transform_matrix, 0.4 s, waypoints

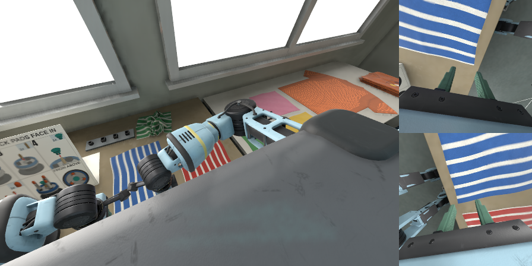R 277 13 886, 1 -1 -100, 100 -1 1, 45. L 270 228 888, 0 17 -99, -100 1 0, 45. Base. Head -25 50. Camera 89 -32 1433, 58 -27 -77, -42 -91 0
right matrix: 0.007 1.000 0.010 0.277 1.000 -0.007 -0.006 0.013 -0.006 0.010 -1.000 0.886; gripper: 0.045
left matrix: -0.007 -1.000 0.002 0.270 -0.986 0.008 0.169 0.228 -0.169 -0.001 -0.986 0.888; gripper: 0.045
base: 0.000 0.000 0.000
head: -0.435 0.874

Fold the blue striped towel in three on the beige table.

right matrix: 0.009 1.000 0.010 0.275 1.000 -0.009 -0.005 0.007 -0.005 0.010 -1.000 0.813
left matrix: -0.007 -1.000 0.001 0.272 -0.986 0.007 0.169 0.231 -0.169 0.000 -0.986 0.817
head: -0.433 0.875
